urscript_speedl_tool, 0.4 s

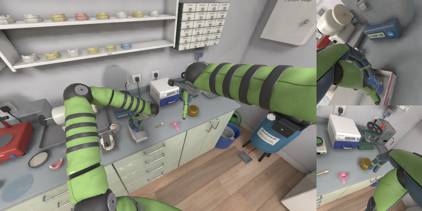R 139 398 446, 0 100 0, 32 0 95, 118, tips 15 -28 141, 23 110 144, 6 110 144. L -153 708 572, -11 99 -5, 93 9 -36, 43, tips 15 -12 147, 23 -70 144, 6 -70 144. Camera 746, 0 65 76, 100 0 0

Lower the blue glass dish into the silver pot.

speedl(in_tool([0.000, 0.000, 0.000, 0.00, 0.00, 0.00]), a=5) # right
rq_move(0) # right
set_thumb([0.000, 0.000, 0.000]) # right
set_index([0.000, 0.000, 0.000]) # right
set_middle([0.000, 0.000, 0.000]) # right
speedl(in_tool([0.000, -0.002, 0.001, 0.00, 0.00, 0.00]), a=5) # left
rq_move(161) # left
set_thumb([0.000, 0.000, 0.000]) # left
set_index([0.000, 0.000, 0.000]) # left
set_middle([0.000, 0.000, 0.000]) # left
